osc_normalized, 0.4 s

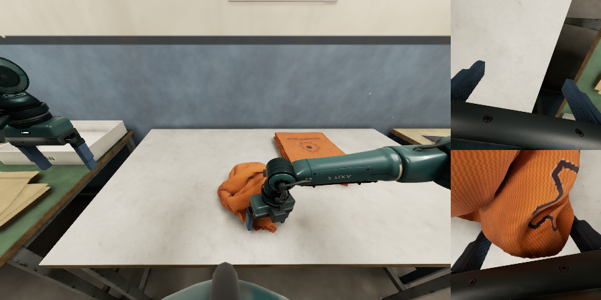R 365 -127 820, -1 1 -100, 21 -98 -1, 100. L 407 404 1024, 0 0 -100, 0 100 0, 110. Base. Head 0 36. Camera 117 0 1280, 81 0 -59, 0 -100 0

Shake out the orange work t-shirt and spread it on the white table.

[0.002, 0.000, -0.052, 0.000, 0.000, 0.000, -0.83, 0.000, 0.000, 0.000, 0.000, 0.000, 0.000, -1.00, 0.000, 0.000, 0.000, 0.000, 0.000]
